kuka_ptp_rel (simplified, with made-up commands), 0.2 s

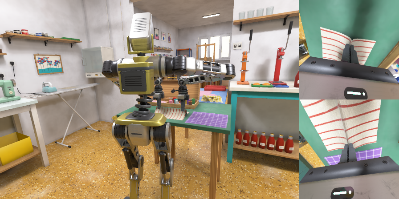R joints 65 69 -95 140 -118 79 -3, 258 -229 50, 0 0 -100, 97 -23 0, 2. L joints 60 9 -86 106 62 -97 -9, 306 -38 50, 0 0 -100, 97 -23 0, 2. Torso joints 424. Base. Camera -854 -284 399, 94 26 -23, 26 -97 -5

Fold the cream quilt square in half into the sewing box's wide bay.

R: PTP_REL {A1 3.47, A2 0.78, A3 3.39, A4 1.12, A5 6.48, A6 3.07, A7 -1.14}
R: GRIP(1.4)
L: PTP_REL {A1 2.37, A2 -0.18, A3 2.80, A4 1.19, A5 3.19, A6 -2.84, A7 0.41}
L: GRIP(1.0)
